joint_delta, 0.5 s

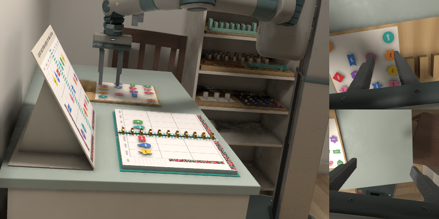R joints 100 16 -87 87 -80 96 -108, 625 -17 231, 0 0 -100, 0 -100 0, 128. L joints 99 50 -112 91 95 -75 -38, 643 369 58, 0 0 -100, 97 22 0, 46. Torso joints 678. Base. Camera 300 2033 478, 8 -96 -28, -99 -12 11

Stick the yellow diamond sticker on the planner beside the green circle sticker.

R500499500501500500501500 L469429516454497512528500 B500500500
